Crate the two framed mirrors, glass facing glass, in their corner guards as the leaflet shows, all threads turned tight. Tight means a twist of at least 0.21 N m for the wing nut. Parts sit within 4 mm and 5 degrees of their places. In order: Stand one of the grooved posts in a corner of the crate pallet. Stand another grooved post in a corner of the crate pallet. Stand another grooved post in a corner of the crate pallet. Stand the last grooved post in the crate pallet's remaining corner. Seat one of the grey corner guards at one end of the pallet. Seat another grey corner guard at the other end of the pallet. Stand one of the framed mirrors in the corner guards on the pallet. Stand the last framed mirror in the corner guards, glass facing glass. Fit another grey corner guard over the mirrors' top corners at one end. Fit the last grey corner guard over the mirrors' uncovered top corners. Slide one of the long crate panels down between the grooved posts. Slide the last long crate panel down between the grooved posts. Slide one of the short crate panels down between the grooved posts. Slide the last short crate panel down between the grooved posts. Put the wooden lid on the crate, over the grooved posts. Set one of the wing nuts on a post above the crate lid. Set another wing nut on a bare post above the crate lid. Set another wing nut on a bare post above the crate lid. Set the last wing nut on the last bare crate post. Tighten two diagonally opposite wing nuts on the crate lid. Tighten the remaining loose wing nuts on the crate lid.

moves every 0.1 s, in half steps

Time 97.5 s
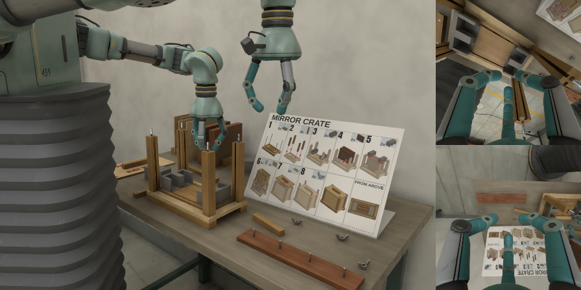C516 R530528424500600500470500595041t500472646i525514646m475514647e477474376 L494565490501600500597500525028t500522647i519489647m481489647e469507556

L508418580500518500500
L512462620500528500500
L516496649500534500500
L519506659500536500500
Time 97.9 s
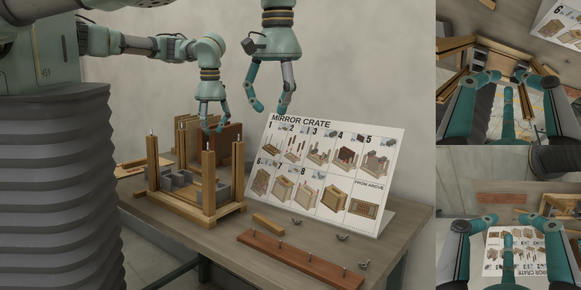C516 R530528424500600500470500595041t500472646i525514646m475514647e477474376 L496558511500600500600500509028t500522647i519489647m481489647e460498569

L520508657500536500500
L520508655502538501500
L521508653502538501500
L518508655502538501500
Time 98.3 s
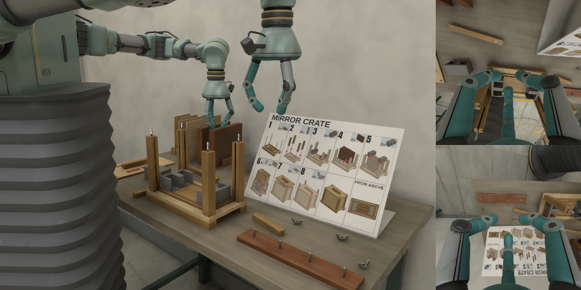C516 R530528424500600500470500595041t500472646i525514646m475514647e477474376 L500560539500600500599500486028t500522647i519489647m481489647e446495582

L520506655501538498500
L518508656501538498500
L520508657501538498500
L518508655503536499500
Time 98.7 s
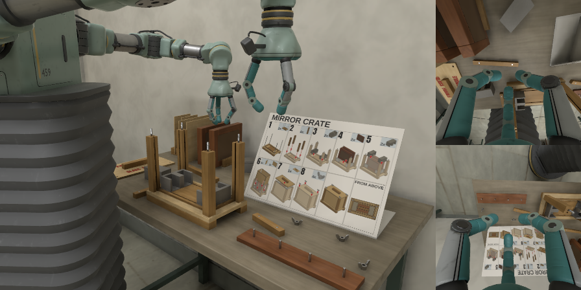C516 R530528424500600500470500595041t500472646i525514646m475514647e477474376 L504562568500600499593500464028t500522647i519489647m481489647e437494587

L519506653503538499500
L519506653503538499500
L517506641503534499500
L515504625503530499500
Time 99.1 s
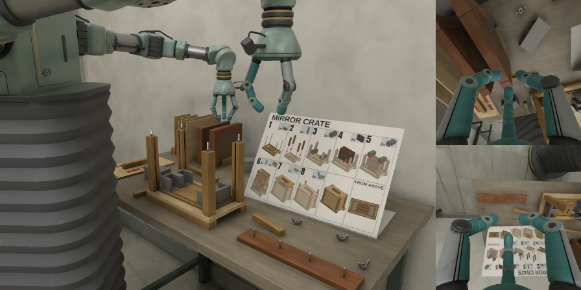C516 R530528424500600500470500595041t500472646i525514646m475514647e477474376 L508564594500600500584500445028t500522647i519489647m481489647e437494587

L510502592503524499500
L504500562503516499500
L502498529
L498496510
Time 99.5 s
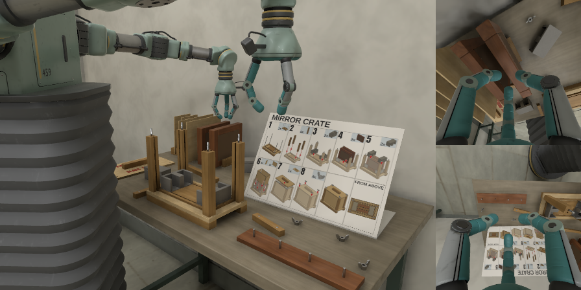C516 R530528424500600500470500595041t500472646i525514646m475514647e477474376 L509565605500600500578500438028t500522647i519489647m481489647e441494585

L498496499500502500500
hold
hold
hold
hold
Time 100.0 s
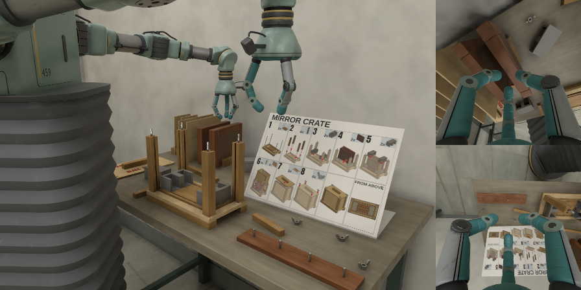C516 R530528424500600500470500595041t500472646i525514646m475514647e477474376 L510565605500600500578500437028t500522647i519489647m481489647e442495584

hold
L495496496
L496494494
hold
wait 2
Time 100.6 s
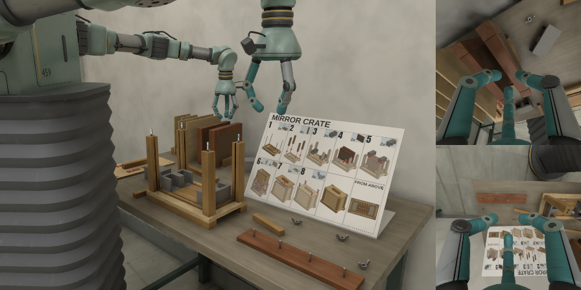C516 R530528424500600500470500595041t500472646i525514646m475514647e477474376 L510565605500600500578500437028t500522647i519489647m481489647e442494584

L495512496t500504500i504498500m497498500
L495530496t500512500i511494500m490494500
L495548496t500511500
L497552497
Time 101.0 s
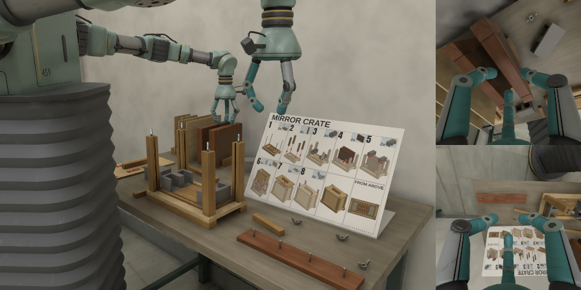C516 R530528424500600500470500595041t500472646i525514646m475514647e477474376 L509571605500600500578500437048t500533647i528484647m473484647e442497584

L496546499
L496534499
L494518498
hold
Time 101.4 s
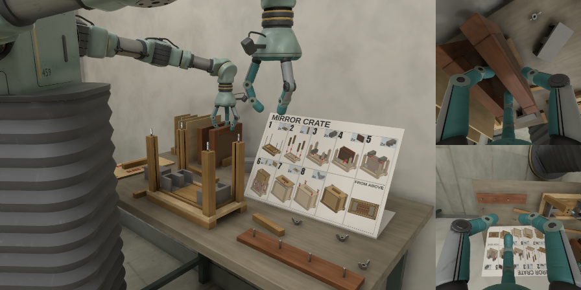C516 R530528424500600500470500595041t500472646i525514646m475514647e477474376 L509577605500600500578500437052t500534647i530483647m471483647e443500583

hold
L497496497
hold
hold
Lt500495500i496502500m504502500
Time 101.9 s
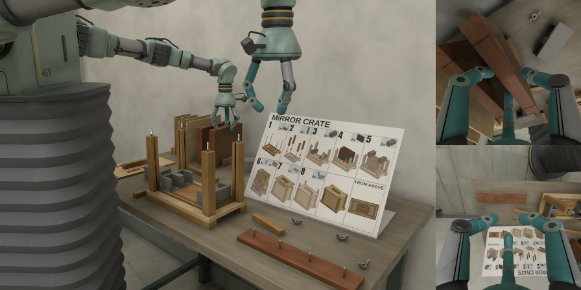C516 R530528424500600500470500595041t500472646i525514646m475514647e477474376 L509577605500600500578500437052t500534647i530483647m471483647e443501583

Lt500488500i489506500m510506500
Lt500495498i494504498m506504498
Lt500488496i485509494m515509494
Lt500482492i479513489m521513489
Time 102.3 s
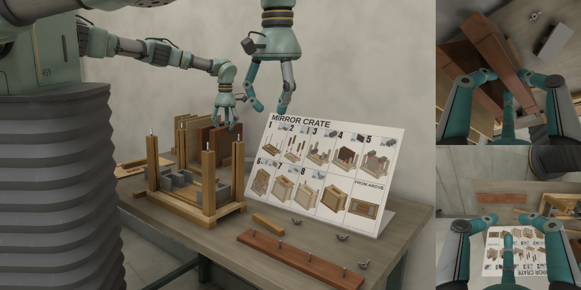C516 R530528424500600500470500595041t500472646i525514646m475514647e477474376 L509577605500600500578500437036t500528646i522487645m478487645e443501583

Lt500480491i480513489m520513489
L497492497t500479491i486513492m514513492
L497474497t500477490i494513495m507513495
L495450496t500479491i497513496m504514496
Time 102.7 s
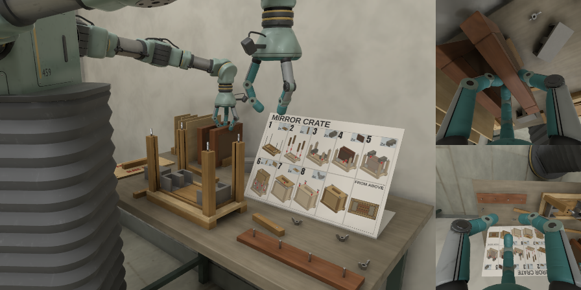C516 R530528424500600500470500595041t500472646i525514646m475514647e477474376 L509577605500600500578500437023t500526646i510488642m489488642e443500583

L493424489501504498500i497514496m504515495
L491404479501510498500i498515496m503515495
L484390451500524500500
L478382428500538500500i499515496m502516495
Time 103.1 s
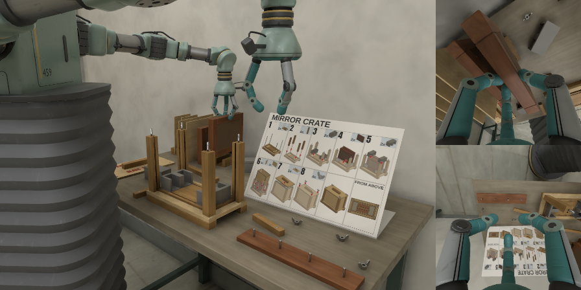C516 R530528424500600500470500595041t500472646i525514646m475514647e477474376 L508563602501600500574500433023t500527646i511489642m489489643e439493586

L473380408500548500500
L470378403500552500500i500515496m501516496
L471376401500552500500
L471376401499552502500t500477490i501515497m499516496
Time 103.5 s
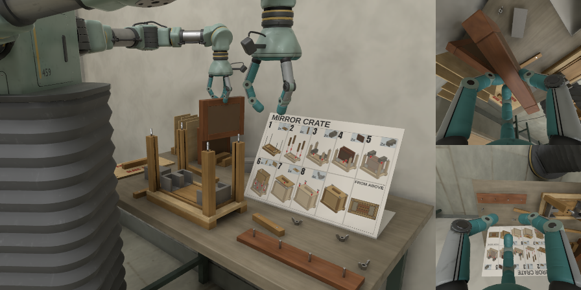C516 R530528424500600500470500595041t500472646i525514646m475514647e477474376 L504542586501600501551500414023t500528647i511490643m489490643e432485590

L471376401499554502500t500478491i489510492m511510492
L471378397499554502500
L469386390500556500500
L466398380500556500500
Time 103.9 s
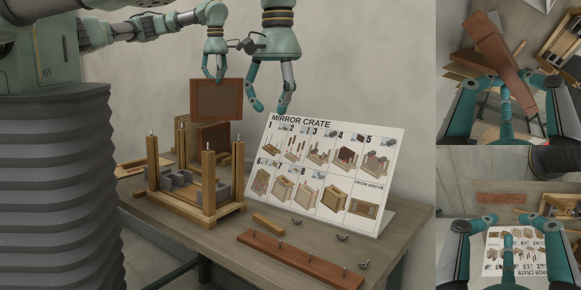C516 R530528424500600500470500595041t500472646i525514646m475514647e477474376 L499522569501600501520500402021t500527647i509488642m492488642e432477589

L464422369499558502500
L461444359499558502500
L459468354499556502500
L458482351500554500500
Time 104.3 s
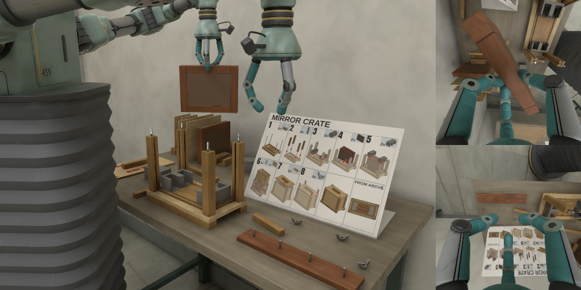C516 R530528424500600500470500595041t500472646i525514646m475514647e477474376 L493512545501600501485501401020t500527647i508488641m493488641e437471585

L457492349499552502500
L457494349499554502500e569478447
L457494349497554501500e575478438
L457494349497552501500
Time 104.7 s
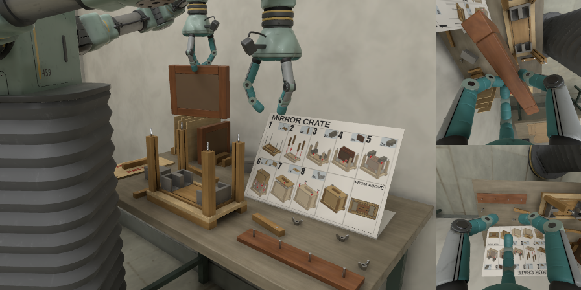C516 R530528424500600500470500595041t500472646i525514646m475514647e477474376 L486511520501600501454501411020t500527647i508488641m493488641e448467577

L458496356497548501500
L463498371499544502500
L475510409498532499500
L485520449
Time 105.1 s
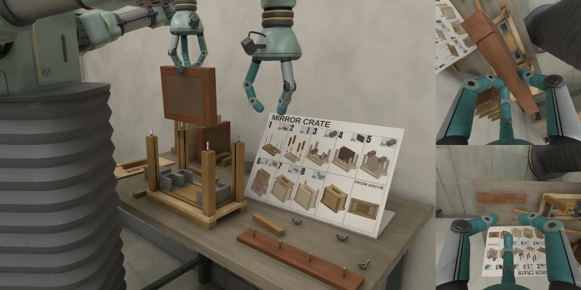C516 R530528424500600500470500595041t500472646i525514646m475514647e477474376 L480512497501600501432501427020t500527647i508488641m493488641e461464563

L493518480497506501500
hold
hold
hold
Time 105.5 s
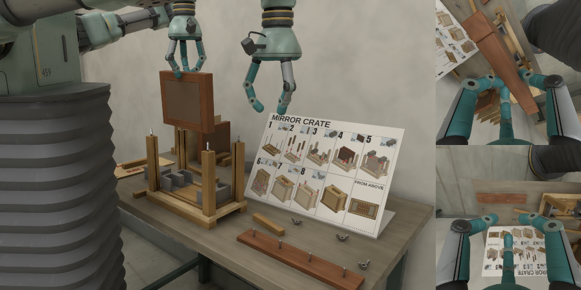C516 R530528424500600500470500595041t500472646i525514646m475514647e477474376 L479515495500600500430500429020t500527647i508488641m493488641e463466562

hold
L500514500495498502500
L501538503492496505500
L502574505492496505500
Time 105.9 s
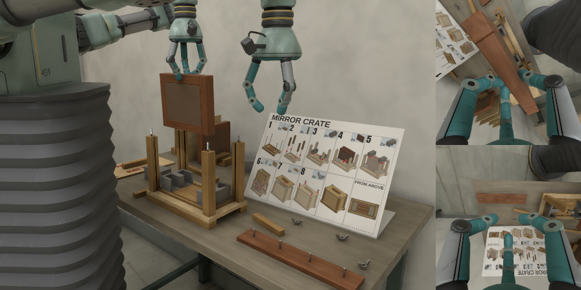C516 R530528424500600500470500595041t500472646i525514646m475514647e477474376 L480518495499600498431498428020t500527647i508488641m493488641e462469563

L501598503
L498614499
L496616499
L497612497
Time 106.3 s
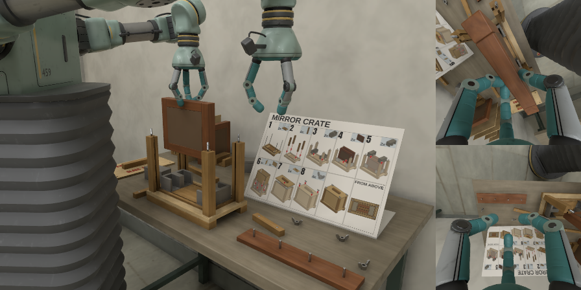C516 R530528424500600500470500595041t500472646i525514646m475514647e477474376 L480538496497600496431495427020t500527647i508488641m493488641e463481565

L496604499i493512494m506512494
L496582499
L496556499
L496526499
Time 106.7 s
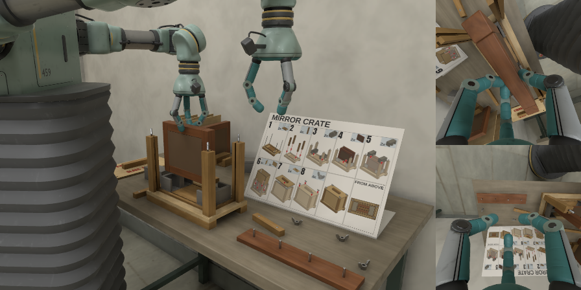C516 R530528424500600500470500595041t500472646i525514646m475514647e477474376 L480554496497600496431495427020t500527647i508489641m493488641e464491566

hold
L497496497
hold
hold
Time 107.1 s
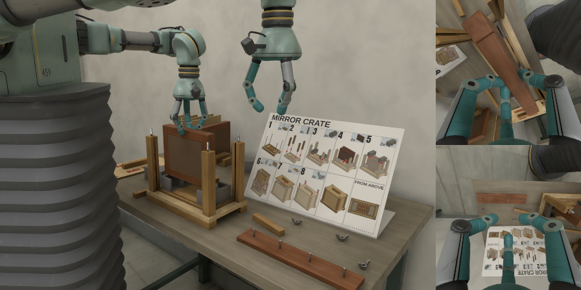C516 R530528424500600500470500595041t500472646i525514646m475514647e477474376 L480556495498600496431495427020t500527647i508489641m493488641e464492566

L496496499
L496502499
L496506499
L496508499499500502500
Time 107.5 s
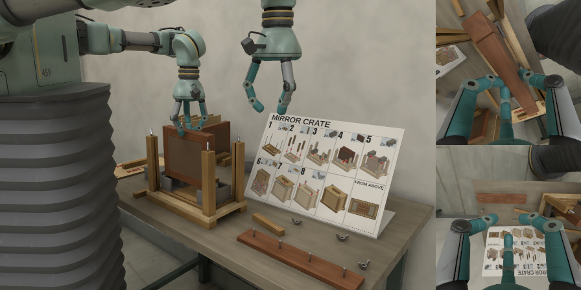C516 R530528424500600500470500595041t500472646i525514646m475514647e477474376 L480557496498600496431495427020t500527647i508489641m493488641e464493566

L498508499
L498508499
L496508499
L496508499
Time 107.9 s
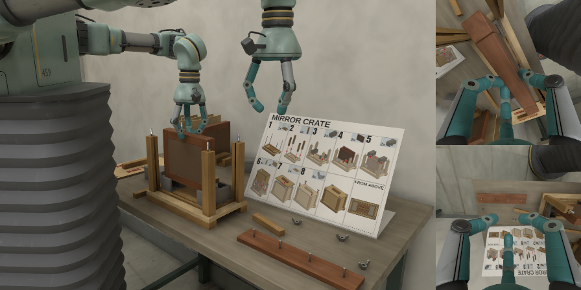C516 R530528424500600500470500595041t500472646i525514646m475514647e477474376 L480559496497600496431495427020t500527647i508489641m493488641e464494566

L497508497
L497508497
L497506497
L496506499
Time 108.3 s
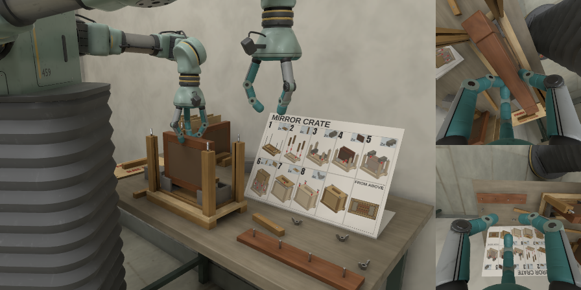C516 R530528424500600500470500595041t500472646i525514646m475514647e477474376 L480562495497600496431495427020t500527647i508489641m493488641e464496565

L498508499
L498508499
L498508499
L497508497i494513494m506513494
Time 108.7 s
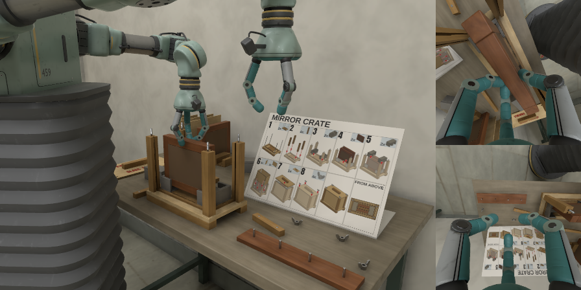C516 R530528424500600500470500595041t500472646i525514646m475514647e477474376 L480564496497600496431495427020t500527647i508489641m493488641e463497565

L497508497
L497508497
L496508499
L496508499
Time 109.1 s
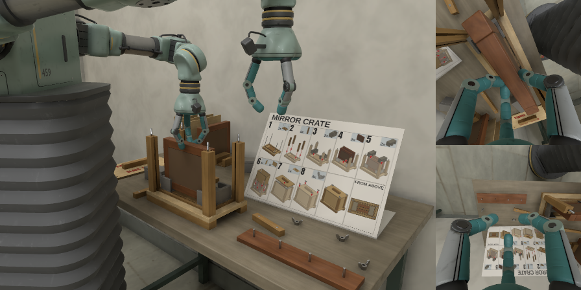C516 R530528424500600500470500595041t500472646i525514646m475514647e477474376 L480567495497600496431495427020t500527647i508489641m493489641e464499565

L496506499
L498502499
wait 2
L498494499
hold
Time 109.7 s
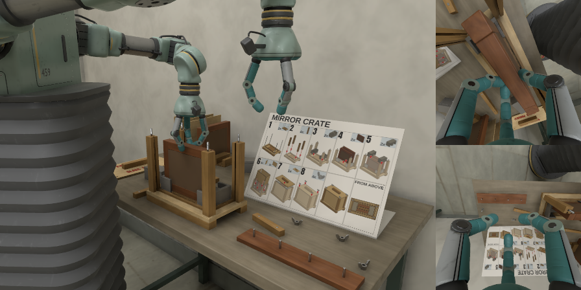C516 R530528424500600500470500595041t500472646i525514646m475514647e477474376 L480568496497600496431495427020t500527647i508489641m493489641e463500565

hold
hold
hold
L497498497t500488495i496506497m504506497
Lt500499500i500501500m500501500
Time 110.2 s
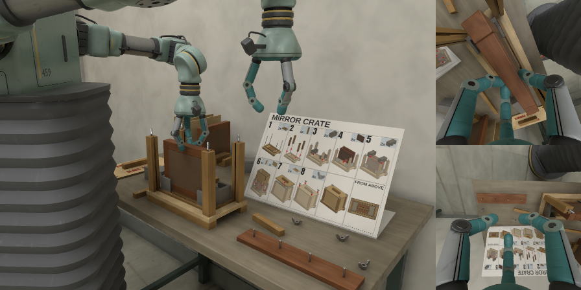C516 R530528424500600500470500595041t500472646i525514646m475514647e477474376 L480568496497600495431494427020t500527647i508489641m493489641e463499565

Lt500501500i501499500m499499500
Lt500502500i503499500m497499500
Lt500503499i504498500m496498500
Lt500506499i511496502m489496502
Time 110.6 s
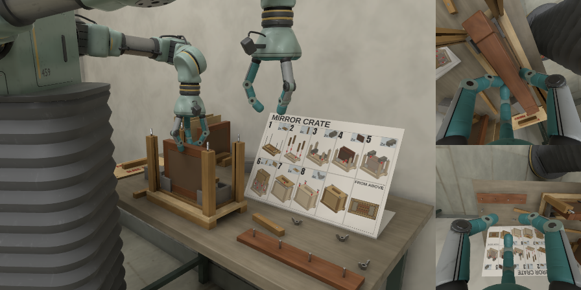C516 R530528424500600500470500595041t500472646i525514646m475514647e477474376 L480568495497600495431494427026t500530647i510487641m491487641e463500565

Li514497504m486496504
Lt500501500i513498504m486498504
Lt500498500i509499503m490499503
Li506499502m494500502
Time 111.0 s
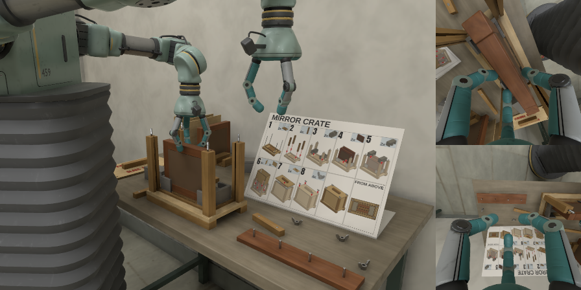C516 R530528424500600500470500595041t500472646i525514646m475514647e477474376 L480568495497600495431494427044t500533646i524484645m476484645e463500565

L498488499
L498470499
L498448506501494498500i501500500m499500500
L499430521503480499500m499500500
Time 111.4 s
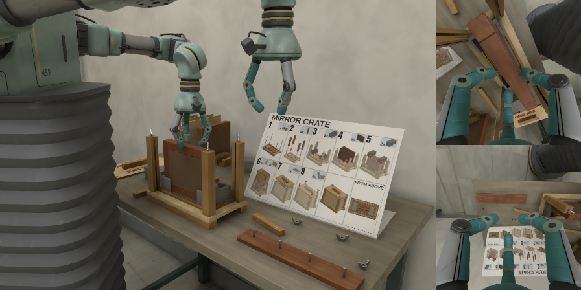C516 R530528424500600500470500595041t500472646i525514646m475514647e477474376 L480564496497600495432495427047t500532646i527484646m473484647e463497566

L502430550502466501500
L510450592502452501500
L515474625504446501500
L516490643504444501500
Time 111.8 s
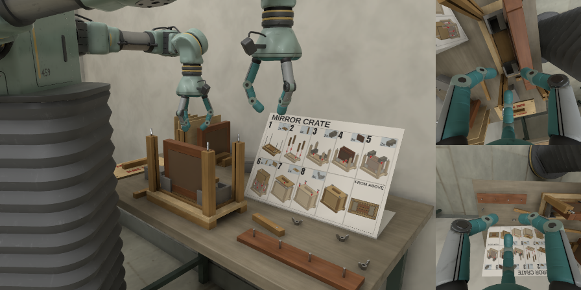C516 R530528424500600500470500595041t500472646i525514646m475514647e477474376 L482555509498600496453496412048t500532646i527484646m473484647e454492576

L517496646504446501500
L517498646504446501500
L518496644504446501500
L518496644504444500500
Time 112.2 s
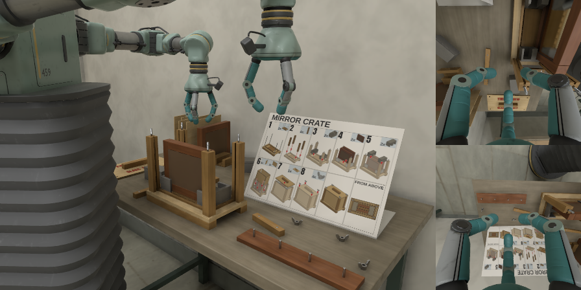C516 R530528424500600500470500595041t500472646i525514646m475514647e477474376 L485555536498600497484497401048t500532646i527484646m473484647e437491587

L516496643504444500500
L516500643504446500500
L516504643503446499500
L518510644503446499500
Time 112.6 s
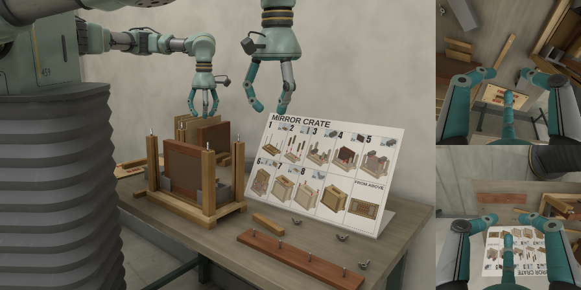C516 R530528424500600500470500595041t500472646i525514646m475514647e477474376 L489555561499600498518498402048t500532646i527484646m473484647e426491592

L518516644504446500500
L517520641504446500500
L518524639504446500500
L518524639503444497500
